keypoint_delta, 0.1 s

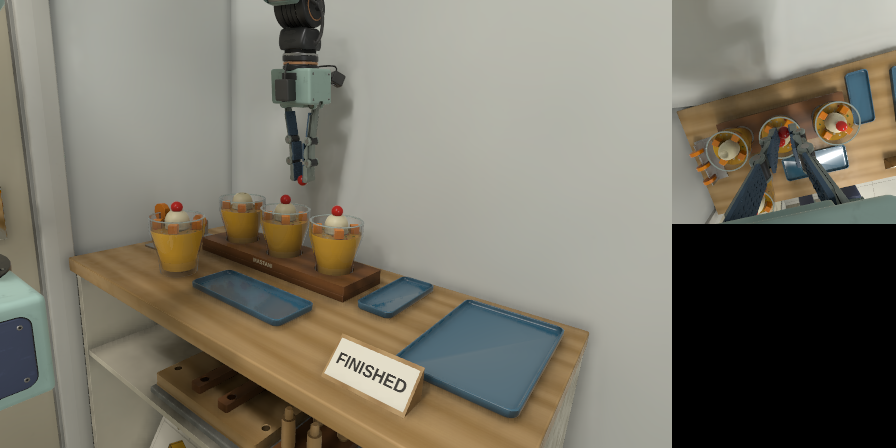R -58 107 818, 5 100 6, 79 0 -61, 18. Base. Camera 298, 1 25 97, 100 -6 0

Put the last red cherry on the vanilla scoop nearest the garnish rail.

R451501525503500498496500504
